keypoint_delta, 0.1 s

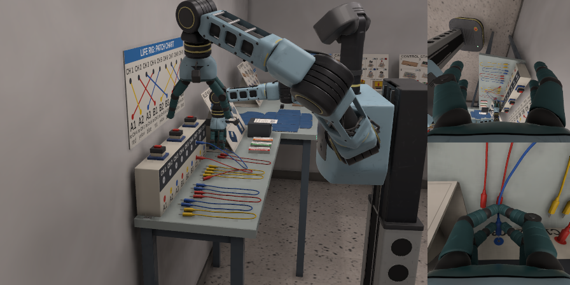R 17 584 1854, 0 100 -1, -21 -1 -98, 0, tips 19 -6 129, 19 5 128, -19 10 130, -19 -11 130. L -34 234 1029, 1 98 20, -100 0 4, 112, tips 19 66 131, 19 -66 131, -19 -66 131, -19 66 131. Base. Camera 638, 0 29 96, 100 1 0

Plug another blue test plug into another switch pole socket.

R491500501t500516492i500477485m500471483r500528483 L500500500 B500500500
